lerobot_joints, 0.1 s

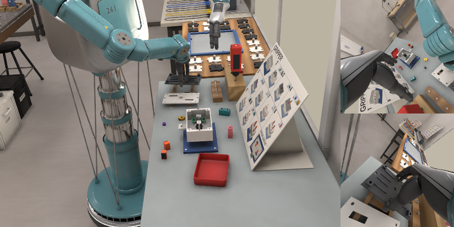R joints 50 -8 -91 65 76 -49 -47, 273 179 862, 0 0 -100, -38 92 0, 84, tips 15 -5 125, 24 95 126, 6 94 125. L joints 78 50 -82 103 93 -53 -23, 462 147 1077, 0 0 -100, -34 94 -1, 96, tips 15 12 123, 21 -106 124, 4 -106 125. Torso joints 435. Base. Camera 1156 -1082 1599, -53 68 -51, 82 57 -9
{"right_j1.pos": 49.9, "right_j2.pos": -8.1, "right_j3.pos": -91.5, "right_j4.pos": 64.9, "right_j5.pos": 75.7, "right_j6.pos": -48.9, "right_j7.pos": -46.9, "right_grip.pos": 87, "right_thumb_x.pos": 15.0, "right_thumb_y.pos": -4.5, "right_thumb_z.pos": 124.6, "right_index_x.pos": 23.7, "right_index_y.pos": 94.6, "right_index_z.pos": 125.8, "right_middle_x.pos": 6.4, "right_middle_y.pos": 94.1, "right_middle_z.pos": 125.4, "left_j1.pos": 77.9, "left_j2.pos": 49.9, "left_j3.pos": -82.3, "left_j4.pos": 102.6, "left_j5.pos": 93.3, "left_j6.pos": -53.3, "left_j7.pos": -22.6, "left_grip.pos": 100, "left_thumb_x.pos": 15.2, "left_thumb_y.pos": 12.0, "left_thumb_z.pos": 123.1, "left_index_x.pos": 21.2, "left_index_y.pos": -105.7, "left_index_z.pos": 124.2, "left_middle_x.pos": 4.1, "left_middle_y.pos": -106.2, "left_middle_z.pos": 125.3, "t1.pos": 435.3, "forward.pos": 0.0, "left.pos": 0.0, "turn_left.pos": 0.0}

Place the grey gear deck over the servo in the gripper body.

{"right_j1.pos": 52.8, "right_j2.pos": -1.2, "right_j3.pos": -91.3, "right_j4.pos": 73.8, "right_j5.pos": 72.0, "right_j6.pos": -47.1, "right_j7.pos": -35.2, "right_grip.pos": 72, "right_thumb_x.pos": 14.3, "right_thumb_y.pos": 6.1, "right_thumb_z.pos": 125.8, "right_index_x.pos": 23.6, "right_index_y.pos": 90.6, "right_index_z.pos": 126.7, "right_middle_x.pos": 6.3, "right_middle_y.pos": 86.9, "right_middle_z.pos": 125.2, "left_j1.pos": 78.0, "left_j2.pos": 49.9, "left_j3.pos": -82.3, "left_j4.pos": 102.7, "left_j5.pos": 93.3, "left_j6.pos": -53.4, "left_j7.pos": -22.5, "left_grip.pos": 100, "left_thumb_x.pos": 15.2, "left_thumb_y.pos": 12.0, "left_thumb_z.pos": 123.1, "left_index_x.pos": 21.2, "left_index_y.pos": -105.7, "left_index_z.pos": 124.2, "left_middle_x.pos": 4.1, "left_middle_y.pos": -106.2, "left_middle_z.pos": 125.3, "t1.pos": 434.7, "forward.pos": -0.1, "left.pos": 0.0, "turn_left.pos": 0.0}
